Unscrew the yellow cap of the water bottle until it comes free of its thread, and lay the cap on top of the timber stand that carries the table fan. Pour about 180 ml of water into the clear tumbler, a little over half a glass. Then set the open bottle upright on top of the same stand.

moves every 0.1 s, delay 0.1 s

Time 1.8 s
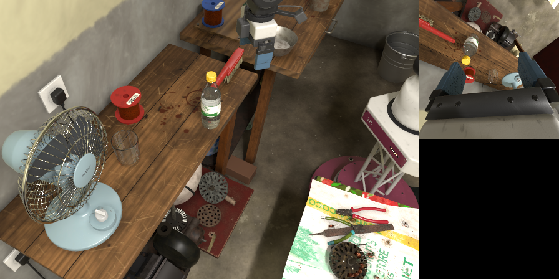C551 R530648433500600500530500405094e668536475

hold
R498501501500504500500
R496503503500510500466
R492506505500519500500
R488509508500529500500
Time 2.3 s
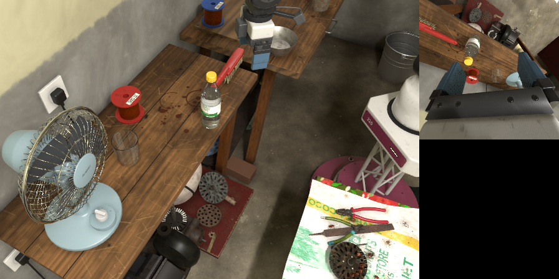C551 R529648434500600500520500402086e667536475

R484512511500538500500
R480514514500546500500
R479515514500549500500
R479514514500549500500
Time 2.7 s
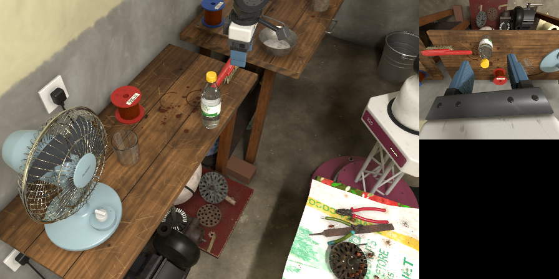C551 R522654439500600500462500407060e660538475

R479514515500549500500
R478515515500550500500
R478515514500551501500
R479515514500550501500
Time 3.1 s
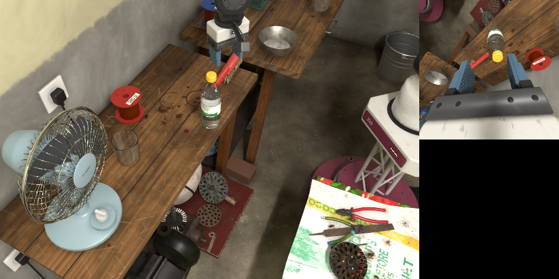C551 R512660445500600500410500456060e651541474

R480515514500549500500
R480516514500549500500
R481517513501547500500
R484514511501542500500
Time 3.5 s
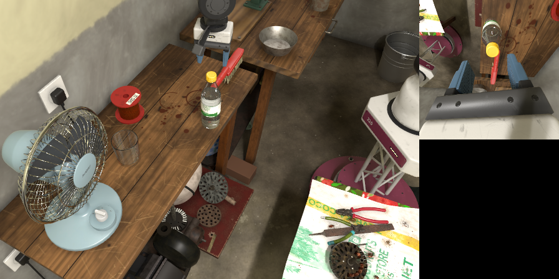C551 R504667450500600500404500527060e641544475

R487512508500534500500
R491509506500524501500
R495505504500515501500
R498502502
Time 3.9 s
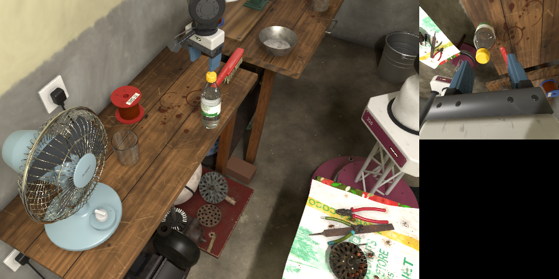C551 R499671453500600500425500566060e635547475

hold
hold
R503504499500500500463
R506509498
R508512498
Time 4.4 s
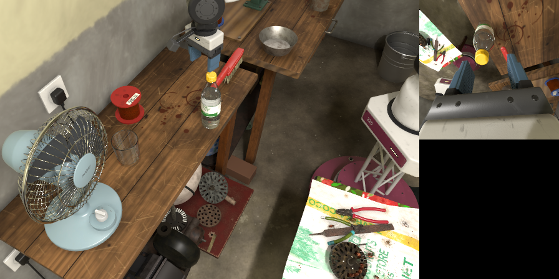C551 R499672454500600500427500568060e635547475

R510513498500499500500
R509513498
R507510499
R504508500
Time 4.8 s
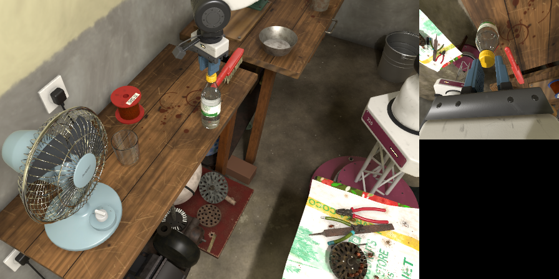C551 R502677453500600500427500568023e635547475

R502508500
R501510500
R500511500
R500514500
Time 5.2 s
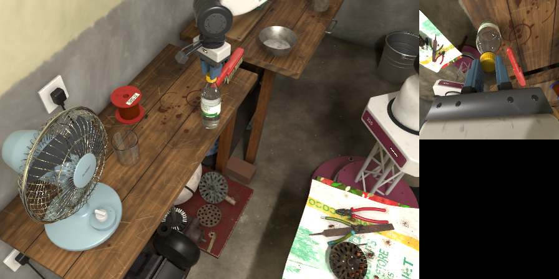C551 R504681453500600500427500568023e635548475

R500517500
R501518500
hold
R501518500
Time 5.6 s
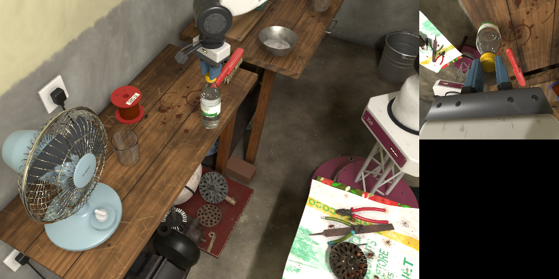C551 R503681453500600500427500568023e634548475

hold
hold
R501523500
R501527500
